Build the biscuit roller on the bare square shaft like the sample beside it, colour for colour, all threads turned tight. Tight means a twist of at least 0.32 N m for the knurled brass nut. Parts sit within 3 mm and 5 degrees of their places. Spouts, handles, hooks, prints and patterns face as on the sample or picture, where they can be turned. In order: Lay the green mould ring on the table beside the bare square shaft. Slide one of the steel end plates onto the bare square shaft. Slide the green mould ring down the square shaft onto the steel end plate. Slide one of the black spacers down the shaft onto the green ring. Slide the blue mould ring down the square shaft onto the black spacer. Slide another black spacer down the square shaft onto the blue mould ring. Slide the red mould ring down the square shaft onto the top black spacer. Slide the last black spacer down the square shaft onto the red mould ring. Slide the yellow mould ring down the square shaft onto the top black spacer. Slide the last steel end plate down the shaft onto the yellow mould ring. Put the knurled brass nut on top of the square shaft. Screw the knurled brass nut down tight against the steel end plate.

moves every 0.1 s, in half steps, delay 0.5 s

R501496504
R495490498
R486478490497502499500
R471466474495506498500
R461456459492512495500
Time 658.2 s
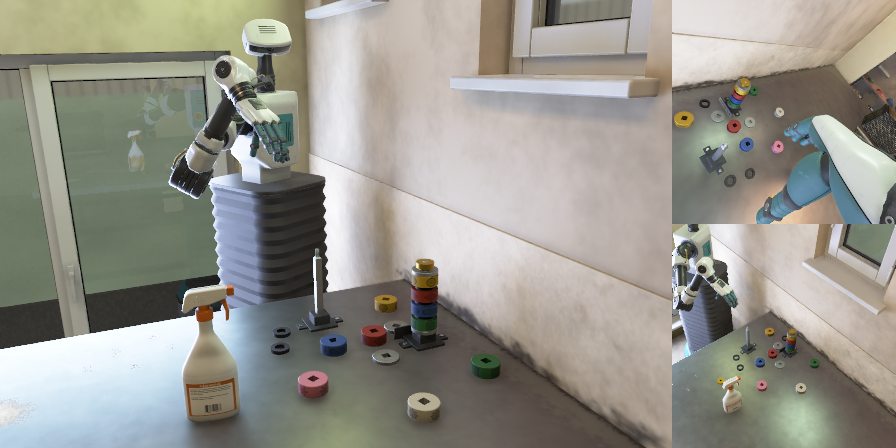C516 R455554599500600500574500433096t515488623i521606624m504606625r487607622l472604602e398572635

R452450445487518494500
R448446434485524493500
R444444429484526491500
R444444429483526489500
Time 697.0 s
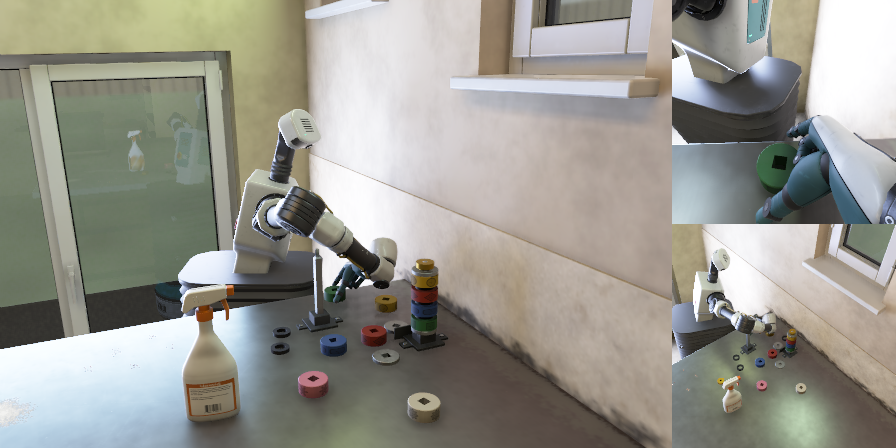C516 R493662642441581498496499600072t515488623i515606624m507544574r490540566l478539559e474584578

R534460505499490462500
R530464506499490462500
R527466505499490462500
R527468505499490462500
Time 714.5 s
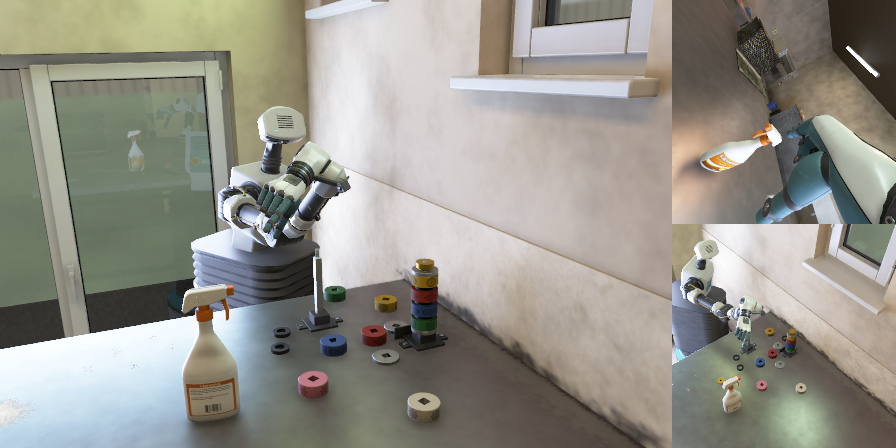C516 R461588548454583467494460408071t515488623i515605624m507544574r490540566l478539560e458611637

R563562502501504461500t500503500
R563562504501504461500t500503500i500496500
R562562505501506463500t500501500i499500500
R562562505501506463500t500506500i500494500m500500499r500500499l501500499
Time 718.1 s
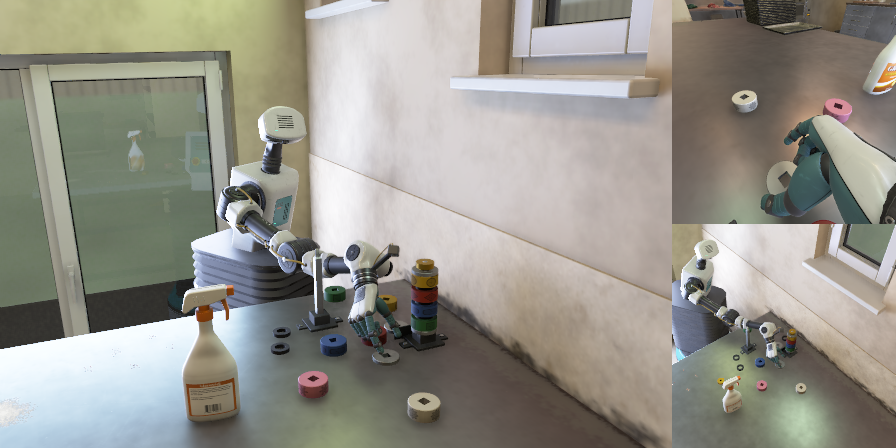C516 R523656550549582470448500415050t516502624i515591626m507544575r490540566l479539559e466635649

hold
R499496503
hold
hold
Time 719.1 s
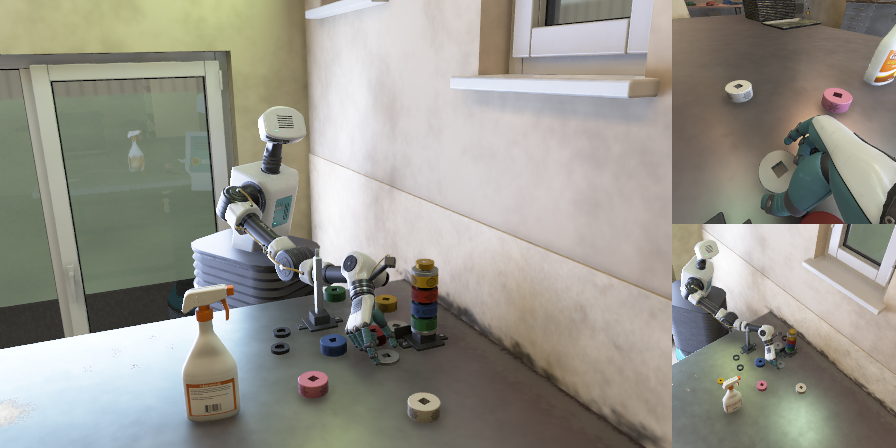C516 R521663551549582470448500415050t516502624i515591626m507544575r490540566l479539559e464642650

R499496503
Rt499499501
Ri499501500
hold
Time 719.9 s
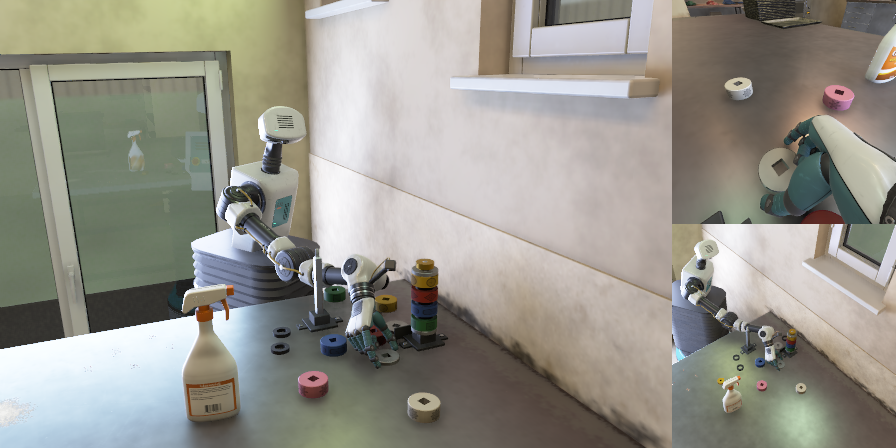C516 R521665551549582470448500415051t516502624i515591626m507544575r490540566l479539559e464642651

R500496504501500502500t500514500i501485500m500500497r500500497l500500497
R501500504t500517500i501484500m500500497
R503504501t500515499i501487499m500500497r500500497l501500497
R504508500t499512499m500500497r500500497
R504512500m500500497r500500497l500500498
R504512500m500500497r500500497l500500498
Rm500500497r500500497l500500498
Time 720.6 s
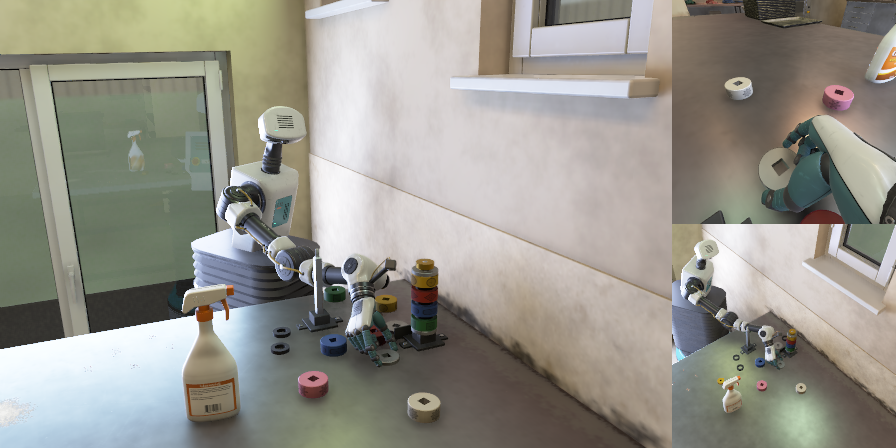C516 R522664551549582471448500415042t516507625i515585626m507544573r490540565l479540558e464642651

hold
Rm500500497r500501498l500501498
hold
hold
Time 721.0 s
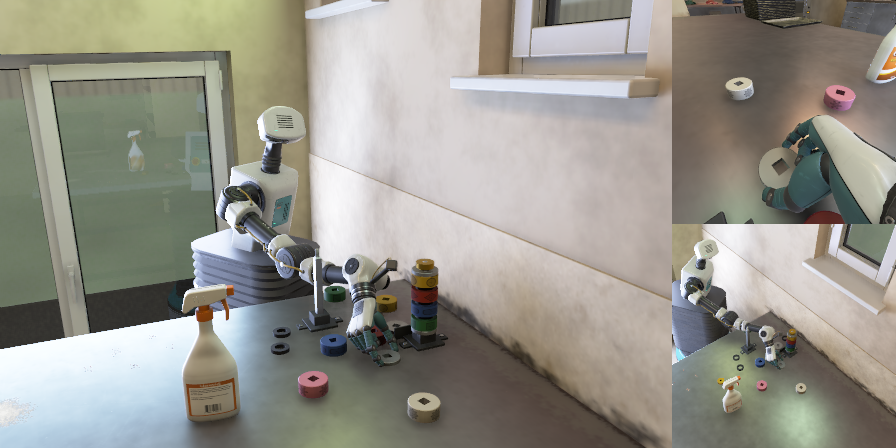C516 R522665550549582470448500415038t517510625i516582626m507544569r490540561l479540555e464640650

R501506504t499507500i500494500
R501500504t500501500i500499500m500500501
R501498504t500498500i500502501r500500501l500500501
R500494504t500496500i500504501
R498486505i500503501
R495476504
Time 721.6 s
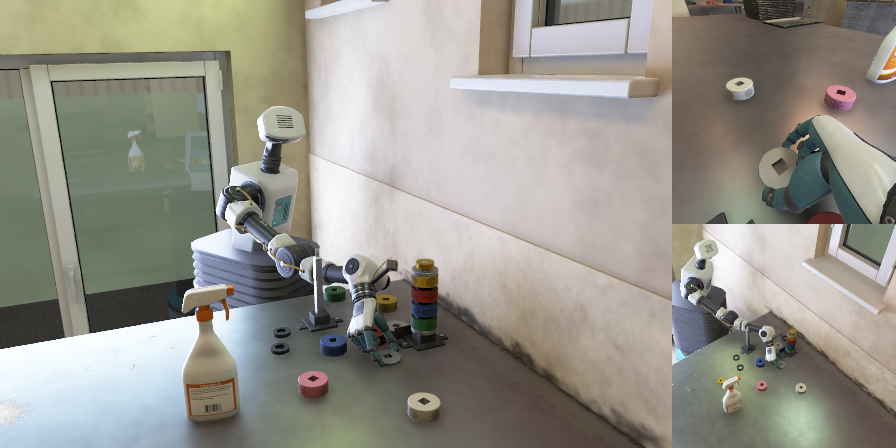C516 R522665550549582470448500415038t517510625i516582626m507544564r491540557l479541552e465640650

R495466504t500498500i500502500m500500502r500499501l500499501
R494466507t499496500i499504499m500500505r500500503l500500502
R496478506t498496500i499506499m500500506r500500504l500500502
R497490503t498496500m500500506r500499503l501498503
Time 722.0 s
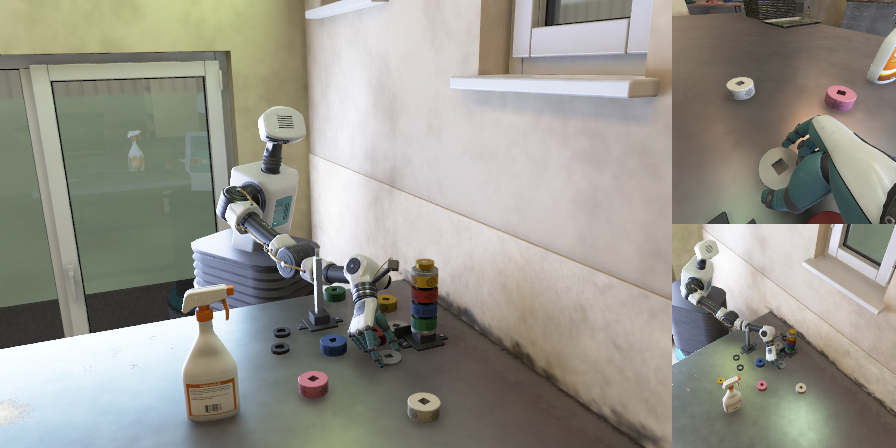C516 R523664550548582471448500415043t517507625i516585627m507544565r491540558l478541553e465640650

Ri500503500r500500502l501498503
Ri500502500m500500502r500500502l501499503
Rm500500501
Rt500499500
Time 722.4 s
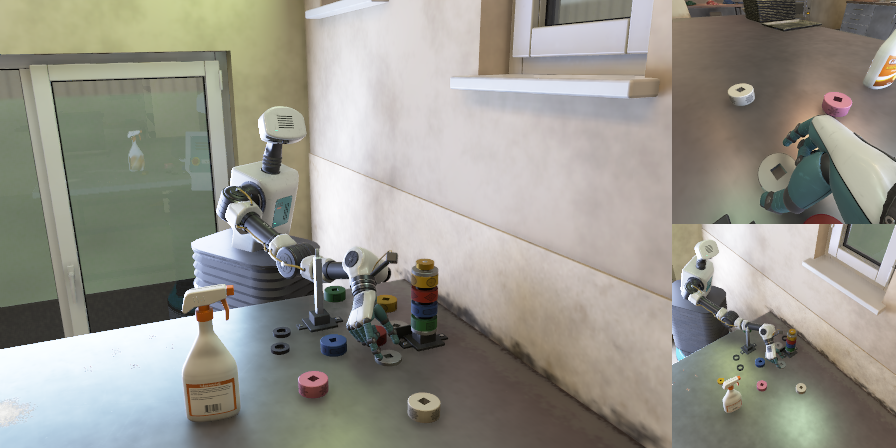C516 R522659551549582471448500415048t517503625i516589626m507544569r491540560l478540554e465639650

Rt500497500i500504500
Rt500493499i500508499r499500501
Rt500490498i500509498l500500501
Rt500491498i500507498r500500502
hold
Rr500501501
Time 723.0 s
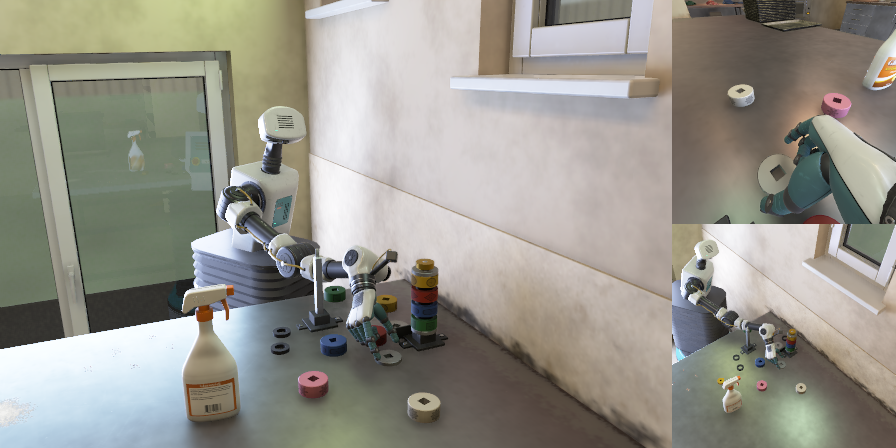C516 R522659550549582471448500415054t515499625i515594626m507544574r491540564l479539558e465639650

hold
hold
hold
hold
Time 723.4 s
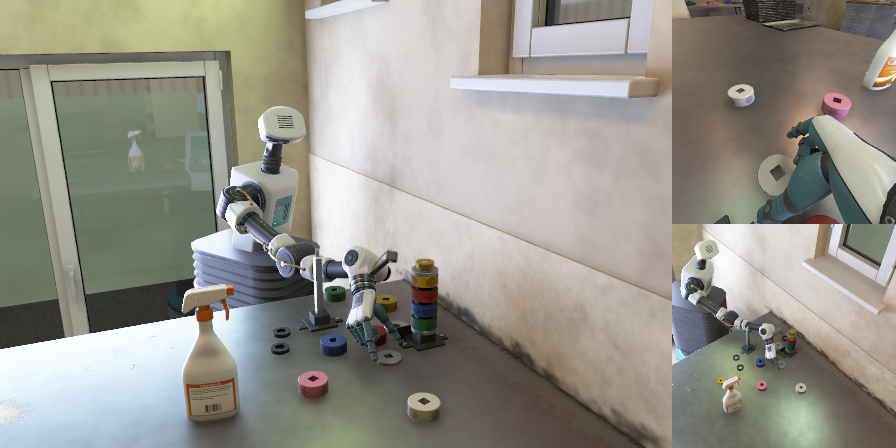C516 R522659550549582471448500415071t515488623i515605624m507544574r490540566l479539559e465639650

Rt500511502i500490502
hold
Ri500491501
Rt500501500i500499500
Rt500505501i500495501r500500499
Rt500501500i500498500r500499500
Rt500506501i500492501m500500499r500500499l500501499
Rt500511501i500488501m500500497r500500497l500500498
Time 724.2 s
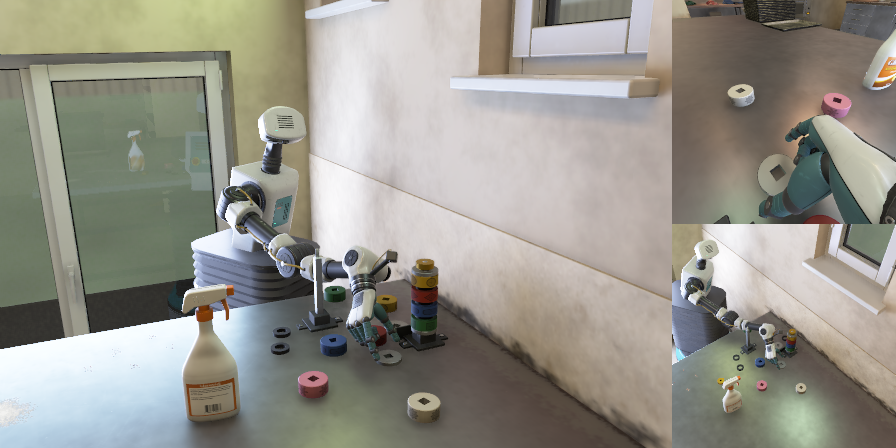C516 R522659550549582471448500415058t515497625i515596626m507544574r490540566l479539559e465639650

Rt500499500i500501500m500500501r500501500l500500501
Rt500502500i500499500m499500500r500501500l500500501
Rt500494499i500506499m500500502r500500502
Rt500503500i500497500m500500499r500500499l500500499
Rt501509500i501491500m500500497r500500497l501500497
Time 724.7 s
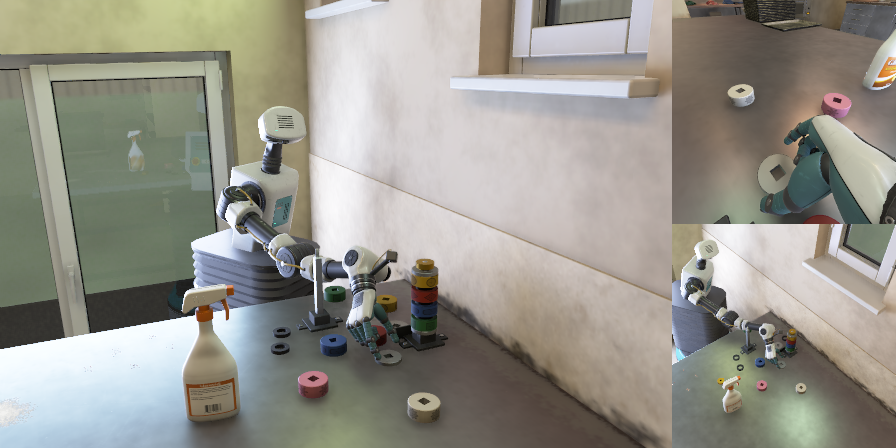C516 R522659550549582471448500415052t515500625i515592626m507544574r490540566l479539559e465639650

Rt500497499i500505499m500500501r500500501l500500501
Rr500500502
Rl500500502
R500496504
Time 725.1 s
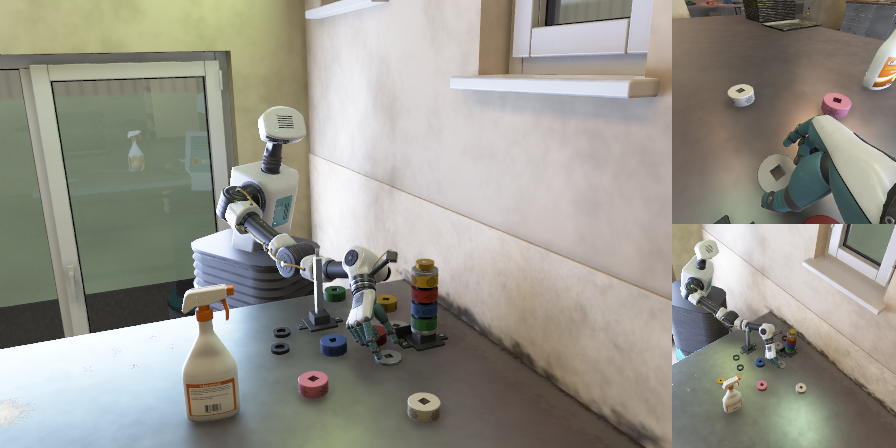C516 R522659550549582471448500415048t515503625i515589626m506543573r490541566l479539559e465639650

R501506504
R503518501
R503526501
R501524502
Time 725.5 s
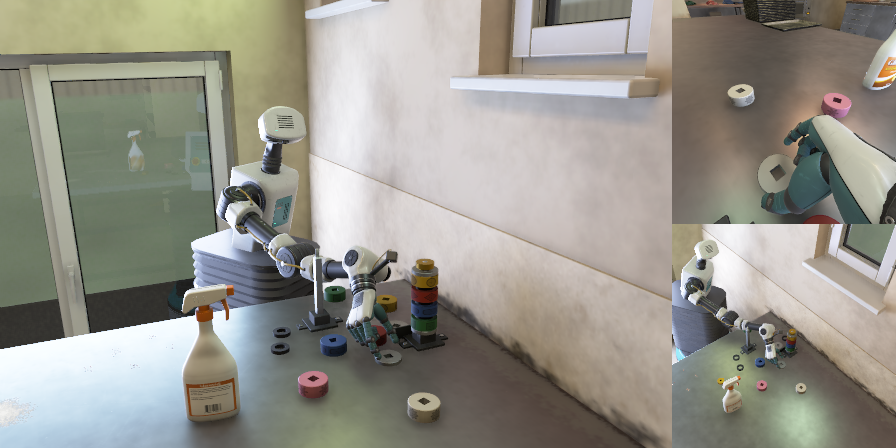C516 R522659550549582471448500415050t515502625i515592626m506543574r490541566l478539559e465639650

R500516504
hold
hold
Rt499504500i500496500
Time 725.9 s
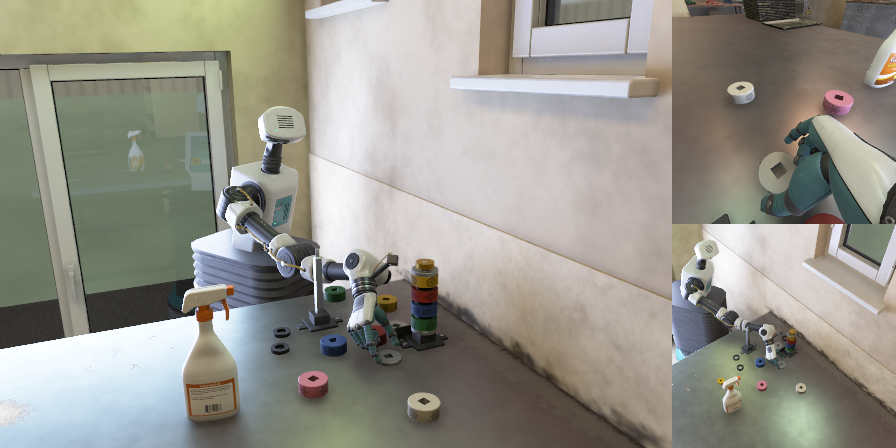C516 R522662550549582471448500415053t515500624i515593625m506543574r490541566l479539560e465639650

R499502503498500501500t499506500i500494500
hold
Rt499506500i500494500
Rt498506500i499494500
